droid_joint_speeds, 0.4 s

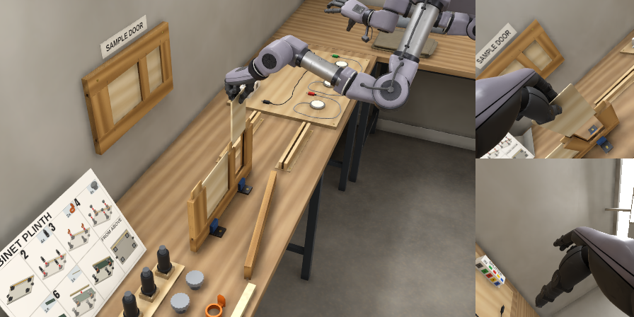R joints -33 5 134 122 30 -150, 391 -295 1224, 57 -59 -57, 76 12 64, 96, tips 15 -12 123, 26 105 124, 5 106 125, -16 106 122, -40 102 103. L joints 3 38 106 40 -61 -2, 519 423 1210, 12 -1 -99, -97 20 -12, 0, tips 16 -41 123, 21 -56 125, 5 -52 125, -12 -42 56, -28 -40 51. Torso joints 783. Base. Camera -10 1694 2010, 31 -74 -60, -92 -39 1

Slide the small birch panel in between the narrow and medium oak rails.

[0.00, 0.00, 0.00, 0.00, 0.00, 0.00, 0.00, 0.000, 0.000, 0.000, 0.000, 0.000, 0.000, 0.000, 0.000, 0.000, 0.000, 0.000, 0.000, 0.000, 0.000, 0.000, 0.00, -0.07, -0.07, -0.05, 0.03, -0.07, 1.00, 0.000, 0.000, 0.000, 0.000, 0.000, 0.000, 0.000, 0.000, 0.000, 0.000, 0.000, 0.000, 0.000, 0.000, 0.000, 0.000, 0.000, 0.000, 0.000]
